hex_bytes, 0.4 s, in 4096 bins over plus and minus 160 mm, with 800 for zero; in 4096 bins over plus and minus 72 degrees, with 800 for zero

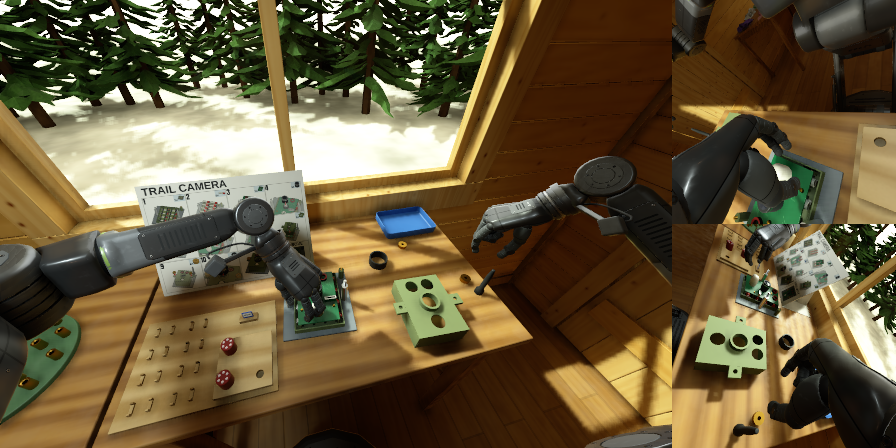R 357 393 367, -1 100 0, -96 -1 29, 23, tips 15 20 125, 15 73 126, 6 44 74, -10 40 66, -21 39 59. L -75 464 265, 0 100 0, -83 0 55, 38, tips 15 -20 124, 24 -73 125, 6 -73 125, -10 -40 60, -21 -40 55. Base. Camera 566, 0 65 76, 100 -1 0

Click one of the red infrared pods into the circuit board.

8058057FC800800800C1D800800800800800800800800800800800800800800800D3A9C28877FF7FF77896F80080080080080080080D7F38018018038267FB80180E800800800
